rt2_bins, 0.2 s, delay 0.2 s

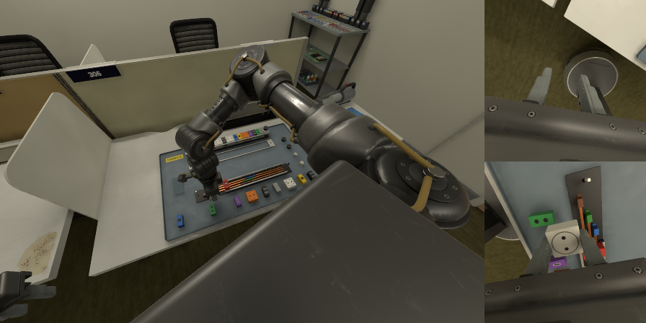R 417 -122 86, 0 0 -100, 96 -27 0, 44. L 360 350 207, 0 0 -100, 0 -100 0, 42. Base. Head -36 53. Camera 111 -44 684, 49 -36 -80, -59 -81 0

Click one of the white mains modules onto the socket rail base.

0 132 96 127 128 128 128 177 128 128 128 128 128 128 158 128 128 128 128 128
